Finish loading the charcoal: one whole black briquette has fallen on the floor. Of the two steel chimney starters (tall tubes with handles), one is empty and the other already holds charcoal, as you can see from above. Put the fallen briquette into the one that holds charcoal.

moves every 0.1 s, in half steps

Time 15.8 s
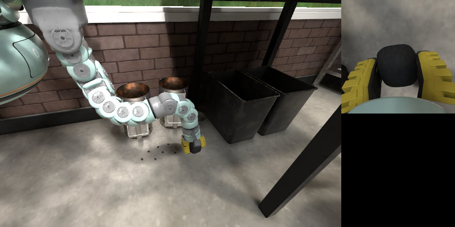C536 R533625370524597496408522468046e481576359

R531434591515510493500
R526438594515510495500
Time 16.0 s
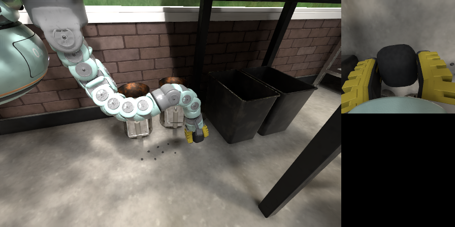C536 R536618379526597500407525473046e484573363

R521442596517512495500
R513446598516512497500
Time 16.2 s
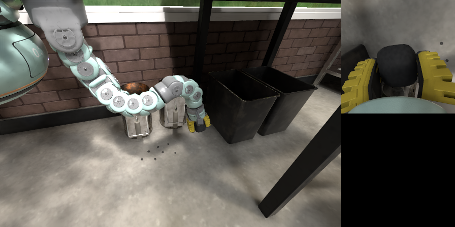C536 R538612389528596505407529478046e487571369

R509450600516510499500
R504452603515510502500e522464560
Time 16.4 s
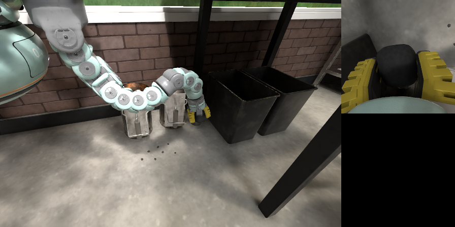C536 R539606400529595509406530483046e490569375

R496456604514510504500
R489456603512510505500
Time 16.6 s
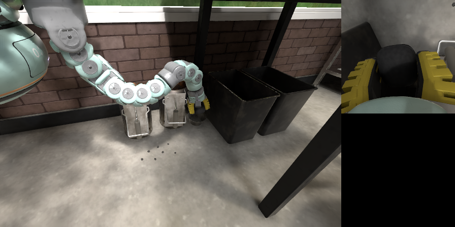C536 R539602410528595513405529489046e492565381

R484458605512508505500
R477462605512510507500
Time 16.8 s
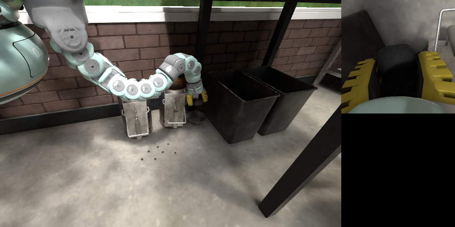C536 R537598421526595516404528493046e493562389

R471466605511510507500
R463470601509510508500
